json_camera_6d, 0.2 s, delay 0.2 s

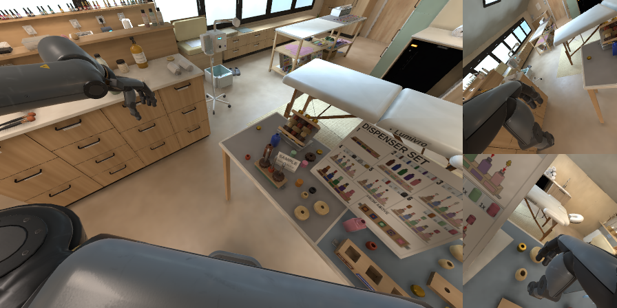R 741 348 466, -1 60 80, 84 -43 33, 44, tips 17 17 123, 26 77 125, 6 77 124, -15 77 121. L -304 -158 543, 0 61 79, -25 77 -59, 62, tips 16 -7 124, 27 -86 125, 6 -86 124, -16 -86 121. Base. Camera 1524, 0 -61 -79
{"right": {"position": [0.741, 0.348, 0.466], "rotation": [-0.543, -0.672, 0.504, 0.840, -0.430, 0.332], "gripper": 0.044, "thumb": [0.017, 0.017, 0.123], "index": [0.026, 0.077, 0.125], "middle": [0.006, 0.077, 0.124], "ring": [-0.015, 0.077, 0.121]}, "left": {"position": [-0.304, -0.158, 0.543], "rotation": [0.968, 0.199, -0.153, -0.251, 0.769, -0.587], "gripper": 0.062, "thumb": [0.016, -0.007, 0.124], "index": [0.027, -0.086, 0.125], "middle": [0.006, -0.086, 0.124], "ring": [-0.016, -0.086, 0.121]}, "base": [0.000, 0.000, 0.000]}

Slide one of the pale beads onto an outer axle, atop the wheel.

{"right": {"position": [0.742, 0.358, 0.479], "rotation": [-0.543, -0.671, 0.505, 0.840, -0.432, 0.329], "gripper": 0.044, "thumb": [0.017, 0.017, 0.123], "index": [0.026, 0.077, 0.125], "middle": [0.006, 0.077, 0.125], "ring": [-0.016, 0.077, 0.121]}, "left": {"position": [-0.304, -0.158, 0.543], "rotation": [0.968, 0.199, -0.152, -0.251, 0.769, -0.587], "gripper": 0.063, "thumb": [0.016, -0.007, 0.124], "index": [0.027, -0.086, 0.125], "middle": [0.006, -0.087, 0.124], "ring": [-0.016, -0.086, 0.121]}, "base": [0.000, 0.000, 0.000]}
